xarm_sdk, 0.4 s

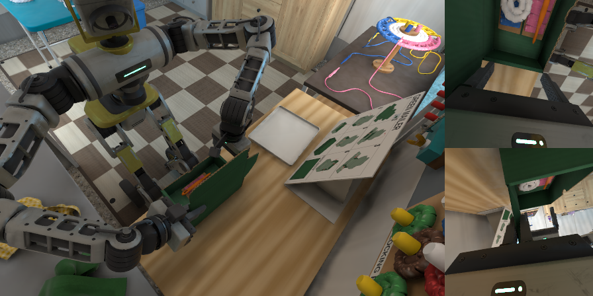R 513 -117 121, 3 85 -53, -100 4 -1, 8. L 450 66 90, 0 0 -100, -100 5 0, 98. Base. Camera 676 -243 687, -36 44 -82, 72 69 6
right.set_servo_cartesian([513.2, -117.3, 120.6, -179.3, 57.9, -91.5])
right.set_gripper_position(59)
left.set_servo_cartesian([449.9, 66.4, 90.4, 179.8, -0.1, -92.6])
left.set_gripper_position(758)
base.move(0.0, 0.0, 0.0)

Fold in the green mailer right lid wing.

right.set_servo_cartesian([513.2, -117.0, 119.6, -179.2, 57.8, -91.6])
right.set_gripper_position(0)
left.set_servo_cartesian([457.5, 116.2, 121.8, 179.7, -0.1, -92.2])
